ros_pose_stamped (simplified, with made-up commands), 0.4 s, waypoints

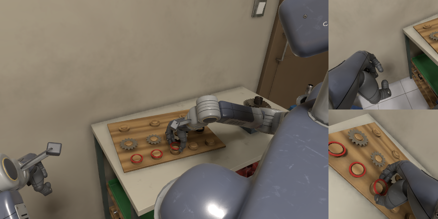R 464 -131 843, 2 -1 -100, 99 -12 2, 38, tips 15 20 124, 24 73 125, 7 74 125, -10 41 58, -21 41 53. L 502 303 912, 6 -33 -94, -98 15 -11, 11, tips 17 -28 107, 18 -65 108, 6 -44 74, -10 -40 66, -21 -39 60. Base. Camera -21 383 1405, 63 -58 -51, -66 -75 4
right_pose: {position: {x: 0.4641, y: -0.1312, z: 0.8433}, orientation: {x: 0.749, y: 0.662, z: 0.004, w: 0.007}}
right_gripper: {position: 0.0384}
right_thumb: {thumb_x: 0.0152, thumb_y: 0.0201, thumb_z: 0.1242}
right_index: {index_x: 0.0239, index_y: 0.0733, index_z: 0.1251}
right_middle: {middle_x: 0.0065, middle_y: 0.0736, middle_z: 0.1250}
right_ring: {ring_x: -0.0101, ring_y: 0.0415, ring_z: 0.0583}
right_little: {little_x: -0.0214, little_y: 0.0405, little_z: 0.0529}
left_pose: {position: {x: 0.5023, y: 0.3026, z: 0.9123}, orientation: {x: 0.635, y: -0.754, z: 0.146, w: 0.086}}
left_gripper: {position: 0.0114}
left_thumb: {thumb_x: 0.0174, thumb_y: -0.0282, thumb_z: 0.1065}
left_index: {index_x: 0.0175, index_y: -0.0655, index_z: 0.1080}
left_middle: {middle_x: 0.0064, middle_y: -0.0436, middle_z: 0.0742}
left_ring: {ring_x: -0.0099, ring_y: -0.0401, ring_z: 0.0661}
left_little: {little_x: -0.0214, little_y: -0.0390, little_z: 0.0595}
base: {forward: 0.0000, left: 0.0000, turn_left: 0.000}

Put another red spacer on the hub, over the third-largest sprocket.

right_pose: {position: {x: 0.4561, y: -0.1766, z: 0.8906}, orientation: {x: 0.749, y: 0.663, z: 0.004, w: 0.007}}
right_gripper: {position: 0.0229}
right_thumb: {thumb_x: 0.0162, thumb_y: 0.0326, thumb_z: 0.1223}
right_index: {index_x: 0.0228, index_y: 0.0664, index_z: 0.1241}
right_middle: {middle_x: 0.0065, middle_y: 0.0681, middle_z: 0.1240}
right_ring: {ring_x: -0.0099, ring_y: 0.0427, ring_z: 0.0569}
right_little: {little_x: -0.0213, little_y: 0.0412, little_z: 0.0518}
left_pose: {position: {x: 0.5024, y: 0.3029, z: 0.9122}, orientation: {x: 0.635, y: -0.753, z: 0.146, w: 0.086}}
left_thumb: {thumb_x: 0.0175, thumb_y: -0.0280, thumb_z: 0.1066}
left_index: {index_x: 0.0175, index_y: -0.0658, index_z: 0.1078}
left_middle: {middle_x: 0.0064, middle_y: -0.0437, middle_z: 0.0743}
left_ring: {ring_x: -0.0099, ring_y: -0.0402, ring_z: 0.0660}
left_little: {little_x: -0.0210, little_y: -0.0390, little_z: 0.0595}
base: {forward: -0.0001, left: 0.0000, turn_left: 0.000}
